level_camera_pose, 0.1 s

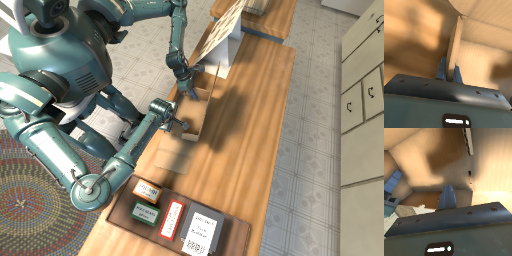R -24 724 411, 15 93 34, -27 37 -89, 0. L 80 739 566, 48 87 -14, -27 0 -96, 9. Base. Camera 762, 8 88 46, 100 -9 0
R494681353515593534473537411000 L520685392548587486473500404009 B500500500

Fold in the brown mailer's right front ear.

R497678350516592535474538411000 L520685392548587486473500404000
